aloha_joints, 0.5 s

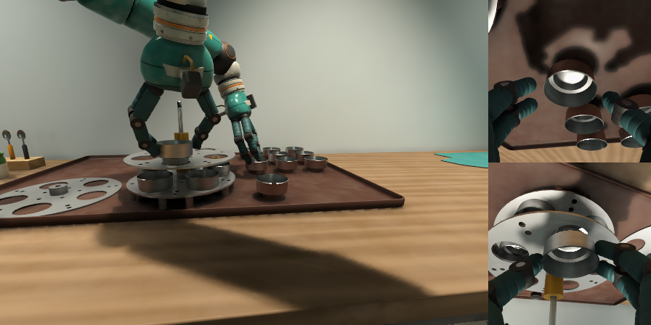R joints 132 7 -81 74 -95 65 133, 434 297 106, 24 37 -90, -83 56 1, 49, tips 0 -33 145, 12 32 146, -12 33 146. L joints 122 64 -110 61 -44 64 25, 661 264 54, 9 -35 -93, 96 27 -1, 65, tips 0 41 145, 12 -41 146, -12 -41 146. Torso joints 376. Base. Head 27 13. Camera 177 43 152, 87 45 -22, 46 -89 0
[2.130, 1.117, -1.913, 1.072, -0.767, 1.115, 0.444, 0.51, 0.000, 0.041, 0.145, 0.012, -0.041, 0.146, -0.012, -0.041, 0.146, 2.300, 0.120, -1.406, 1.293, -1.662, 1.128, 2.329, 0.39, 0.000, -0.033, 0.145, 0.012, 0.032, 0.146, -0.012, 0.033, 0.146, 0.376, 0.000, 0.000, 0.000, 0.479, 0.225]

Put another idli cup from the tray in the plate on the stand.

[2.106, 1.111, -1.910, 1.072, -0.769, 1.093, 0.437, 0.51, 0.000, 0.042, 0.145, 0.012, -0.041, 0.146, -0.012, -0.041, 0.146, 2.285, 0.115, -1.420, 1.301, -1.679, 1.114, 2.341, 0.27, 0.000, -0.023, 0.143, 0.012, 0.025, 0.145, -0.012, 0.024, 0.145, 0.377, 0.000, 0.000, 0.000, 0.478, 0.223]
